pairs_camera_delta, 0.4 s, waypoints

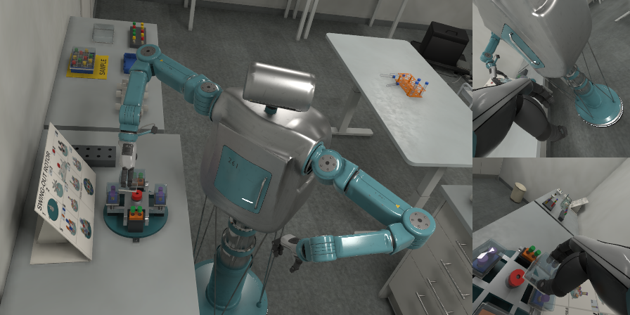R -376 72 1582, -18 74 65, 3 66 -75, 39, tips 15 20 124, 21 74 125, 4 75 125. L 155 323 1419, -18 75 64, 54 62 -57, 53, tips 15 -13 124, 21 -81 125, 4 -81 125. Base. Camera 1329, 18 -75 -64

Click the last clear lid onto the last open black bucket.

R: position x=+38 y=+62 z=-41 rotation rx=+0.9 ry=-4.0 rz=-3.7 grip=-15 thumb thumb_x=+3 thumb_y=+28 thumb_z=-8 index index_x=-1 index_y=-19 index_z=-4 middle middle_x=+0 middle_y=-10 middle_z=-2 | L: position x=+0 y=+0 z=+0 grip=-1 thumb thumb_x=+0 thumb_y=+0 thumb_z=+0 index index_x=+0 index_y=+0 index_z=+0 middle middle_x=+0 middle_y=-1 middle_z=+0
